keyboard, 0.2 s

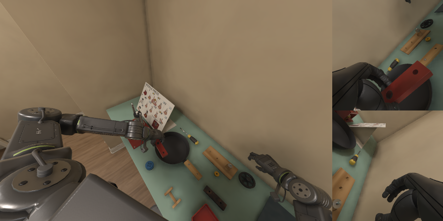R 441 574 211, 21 91 36, -38 -26 88, 29, tips 12 19 104, 20 60 105, 5 60 105, -9 33 55, -18 33 50. L -44 561 311, 0 100 0, -86 0 -52, 27, tips 12 -20 104, 20 -59 106, 5 -59 105, -8 -35 48, -18 -35 43. Base. Camera 802, 0 70 71, 100 0 0

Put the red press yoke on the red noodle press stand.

R> x1 L> a21 r27 w34 e1 x15
